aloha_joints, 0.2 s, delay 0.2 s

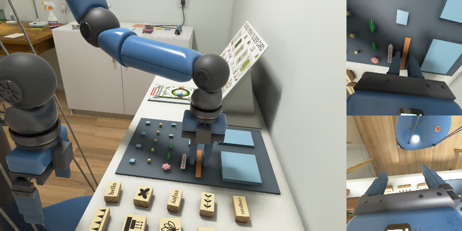R joints 0 -30 130 0 -105 0, 230 -216 869, -8 0 -100, 0 100 0, 94. L joints -31 27 63 0 -89 -63, 517 -52 833, 0 0 -100, 100 -7 0, 23. Torso joints 741. Base. Camera 461 -508 1226, -3 86 -52, 100 6 4
[-0.549, 0.465, 1.093, 0.001, -1.561, -1.094, 0.24, 0.003, -0.527, 2.272, 0.000, -1.830, 0.000, 1.00, 0.741, 0.000, 0.000, 0.000]

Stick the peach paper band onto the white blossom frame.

[-0.548, 0.466, 1.075, 0.002, -1.541, -1.095, 0.24, 0.002, -0.527, 2.272, 0.000, -1.830, 0.001, 1.00, 0.741, 0.000, 0.000, 0.000]
